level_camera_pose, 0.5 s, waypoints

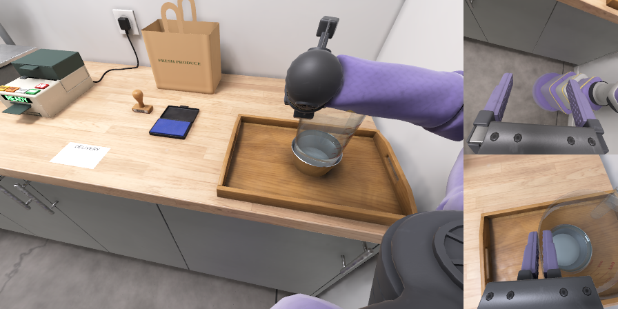R 146 229 371, 28 61 74, 95 -8 -29, 5. L -369 220 -77, 20 68 70, 98 -16 -12, 68. Camera 408, 0 72 69, 100 0 0
R537557343528561574595492471005 L408555231520568570598484488068

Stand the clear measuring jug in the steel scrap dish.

R537557343528561574595492471030
